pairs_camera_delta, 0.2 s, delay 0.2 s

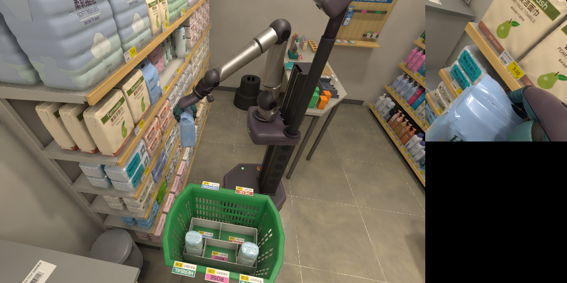R -133 -111 994, -13 72 69, -96 8 -26, 56, tips 16 9 125, 21 81 125, 4 79 126, -13 81 122, -28 78 109. Base. Camera 1702, 2 -72 -69

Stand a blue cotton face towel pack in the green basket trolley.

position x=+23 y=+115 z=-40 rotation rx=-0.1 ry=-11.8 rz=-9.5 grip=-16 thumb thumb_x=-1 thumb_y=+10 thumb_z=-1 index index_x=+0 index_y=-4 index_z=+0 middle middle_x=+0 middle_y=-3 middle_z=+0 ring ring_x=+0 ring_y=-1 ring_z=+0 little little_x=+0 little_y=-2 little_z=+0 | base forward=+0 left=+0 turn_left=+0.0
